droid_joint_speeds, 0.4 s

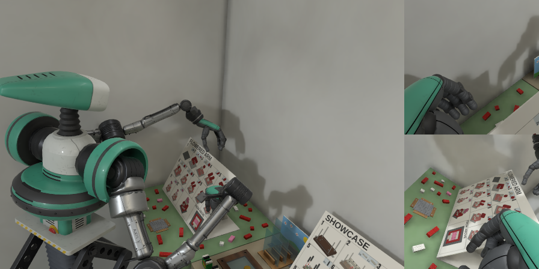R joints -20 32 65 125 103 -108 -49, 249 -402 219, 10 20 -98, 61 77 21, 10, tips 15 29 124, 15 64 126, 6 44 74, -10 40 66, -22 39 59. L joints 81 -17 -41 46 56 -72 6, 562 -231 294, -21 -27 -94, -69 72 -6, 43, tips 15 -18 124, 21 -75 125, 4 -76 125, -12 -77 122, -28 -78 109. Torso joints 267. Base. Camera -543 -844 878, 79 48 -38, 53 -85 3

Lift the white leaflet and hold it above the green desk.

[0.00, 0.00, 0.00, 0.00, 0.00, 0.00, 0.00, 0.90, 0.000, 0.000, 0.000, 0.000, 0.000, 0.000, 0.000, 0.000, 0.000, 0.000, 0.000, 0.000, 0.000, 0.000, 0.000, 0.00, 0.14, -0.49, 0.01, 0.35, 0.03, 0.19, 0.70, 0.000, -0.006, 0.000, 0.000, 0.009, 0.000, 0.000, 0.008, 0.000, 0.000, 0.012, 0.000, 0.000, 0.010, 0.000, 0.000, 0.000, 0.000, 0.000]
